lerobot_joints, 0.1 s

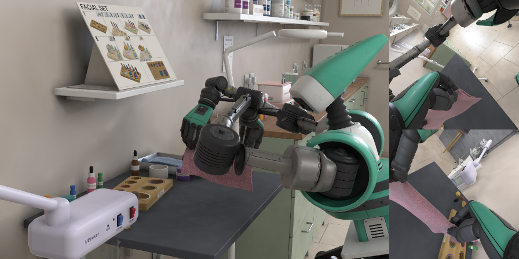R joints 111 44 -68 93 -75 79 139, 579 -102 963, 22 -6 -97, 5 100 -5, 1, tips 16 36 125, 22 52 126, 3 52 126, -13 47 122, -28 49 109. L joints 120 32 -74 121 99 -63 -4, 390 -79 966, 22 -6 -97, 7 100 -5, 0, tips 15 -51 120, 21 -68 125, 4 -65 124, -13 -65 122, -28 -67 109. Torso joints 112. Base. Camera -35 1516 1343, 35 -92 -18, -93 -36 2
{"right_j1.pos": 110.8, "right_j2.pos": 44.2, "right_j3.pos": -68.4, "right_j4.pos": 92.7, "right_j5.pos": -75.0, "right_j6.pos": 78.8, "right_j7.pos": 139.1, "right_grip.pos": 1, "right_thumb_x.pos": 15.7, "right_thumb_y.pos": 35.8, "right_thumb_z.pos": 125.1, "right_index_x.pos": 21.6, "right_index_y.pos": 51.6, "right_index_z.pos": 126.0, "right_middle_x.pos": 2.7, "right_middle_y.pos": 51.9, "right_middle_z.pos": 126.2, "right_ring_x.pos": -12.7, "right_ring_y.pos": 47.0, "right_ring_z.pos": 122.1, "right_little_x.pos": -27.6, "right_little_y.pos": 48.7, "right_little_z.pos": 109.4, "left_j1.pos": 119.6, "left_j2.pos": 32.4, "left_j3.pos": -74.2, "left_j4.pos": 121.2, "left_j5.pos": 99.4, "left_j6.pos": -63.2, "left_j7.pos": -4.2, "left_grip.pos": 0, "left_thumb_x.pos": 15.5, "left_thumb_y.pos": -51.5, "left_thumb_z.pos": 119.5, "left_index_x.pos": 20.6, "left_index_y.pos": -67.8, "left_index_z.pos": 124.5, "left_middle_x.pos": 3.8, "left_middle_y.pos": -65.1, "left_middle_z.pos": 123.6, "left_ring_x.pos": -12.7, "left_ring_y.pos": -65.1, "left_ring_z.pos": 121.5, "left_little_x.pos": -27.6, "left_little_y.pos": -67.0, "left_little_z.pos": 109.2, "t1.pos": 111.5, "forward.pos": 0.0, "left.pos": 0.0, "turn_left.pos": 0.0}

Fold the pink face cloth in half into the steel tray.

{"right_j1.pos": 110.7, "right_j2.pos": 47.3, "right_j3.pos": -67.8, "right_j4.pos": 93.8, "right_j5.pos": -74.9, "right_j6.pos": 79.7, "right_j7.pos": 137.5, "right_grip.pos": 0, "right_thumb_x.pos": 19.4, "right_thumb_y.pos": 71.4, "right_thumb_z.pos": 107.6, "right_index_x.pos": 18.6, "right_index_y.pos": 30.4, "right_index_z.pos": 116.2, "right_middle_x.pos": 4.6, "right_middle_y.pos": 41.1, "right_middle_z.pos": 120.5, "right_ring_x.pos": -12.7, "right_ring_y.pos": 47.4, "right_ring_z.pos": 122.0, "right_little_x.pos": -27.5, "right_little_y.pos": 48.7, "right_little_z.pos": 109.4, "left_j1.pos": 120.2, "left_j2.pos": 28.3, "left_j3.pos": -74.8, "left_j4.pos": 119.2, "left_j5.pos": 97.0, "left_j6.pos": -62.2, "left_j7.pos": -2.0, "left_grip.pos": 0, "left_thumb_x.pos": 18.6, "left_thumb_y.pos": -68.2, "left_thumb_z.pos": 109.4, "left_index_x.pos": 20.1, "left_index_y.pos": -53.9, "left_index_z.pos": 120.7, "left_middle_x.pos": 4.8, "left_middle_y.pos": -61.3, "left_middle_z.pos": 122.0, "left_ring_x.pos": -12.7, "left_ring_y.pos": -65.0, "left_ring_z.pos": 121.5, "left_little_x.pos": -27.5, "left_little_y.pos": -67.0, "left_little_z.pos": 109.2, "t1.pos": 111.5, "forward.pos": 0.0, "left.pos": 0.1, "turn_left.pos": 0.0}
